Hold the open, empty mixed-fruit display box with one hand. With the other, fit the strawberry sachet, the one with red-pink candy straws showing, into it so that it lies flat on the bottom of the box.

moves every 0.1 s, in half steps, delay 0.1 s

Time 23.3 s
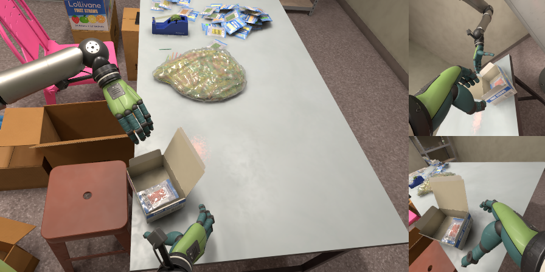C552 R506660308460567562587506549096t515474615i521620616m504620616r488621613l472616594e498622179 L472646362538590479455538581050t515486624i521421625m504420625r488420622l472419610e381616344

R512458477e524474474
R510472485
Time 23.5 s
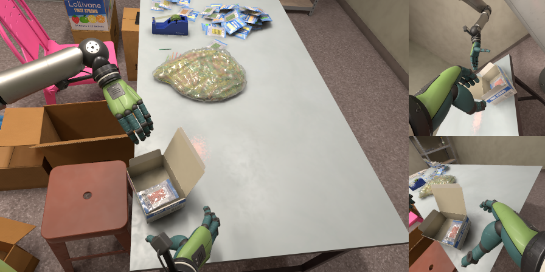C552 R507655305460567562587506549096t515474615i521620616m504620616r488621613l472616594e501620176 L472646362538590479455538581050t515486624i521421625m504420625r488420622l472419610e381616344

R506484492
R502492496
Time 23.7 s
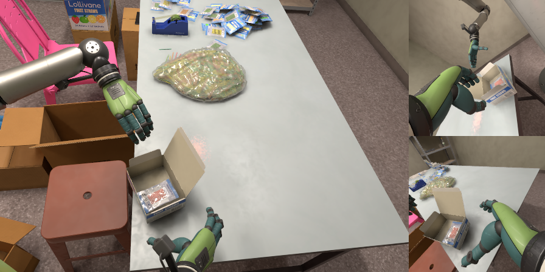C552 R508652304460567562587506549096t515474615i521620616m504620616r488621613l472616594e502618175 L472646362538590479455538581050t515486624i521421625m504420625r488420622l472419610e381616344

R501498498
hold
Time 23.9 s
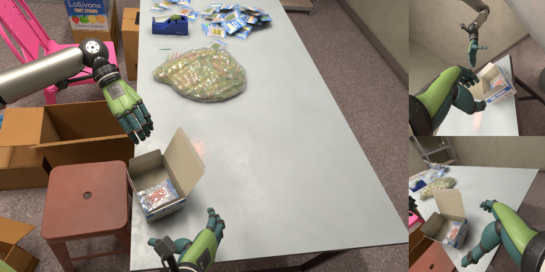C552 R508651303460567562587506549096t515474615i521620616m504620616r488621613l472616594e502618175 L472646362538590479455538581050t515486624i521421625m504420625r488420622l472419610e381616344

hold
hold
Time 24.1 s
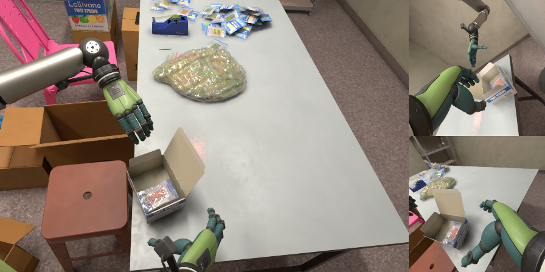C552 R509651303460567562587506549096t515474615i521620616m504620616r488621613l472616594e502618175 L472646362538590479455538581050t515486624i521421625m504420625r488420622l472419610e381616344

hold
hold
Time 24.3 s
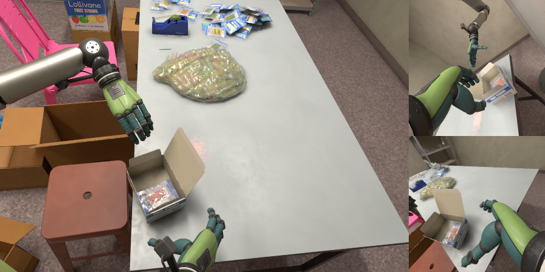C552 R509651303460567562587506549096t515474615i521620616m504620616r488621613l472616594e502618175 L472646362538590479455538581050t515486624i521421625m504420625r488420622l472419610e381616344

hold
hold
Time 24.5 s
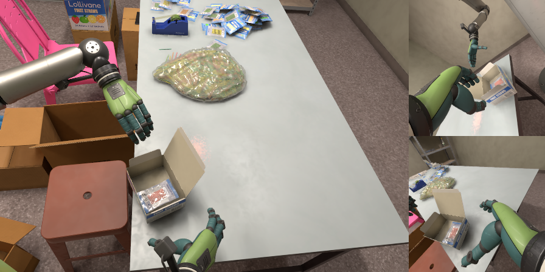C552 R509651303460567562587506549096t515474615i521620616m504620616r488621613l472616594e502618175 L472646362538590479455538581050t515486624i521421625m504420625r488420622l472419610e381616344

hold
hold
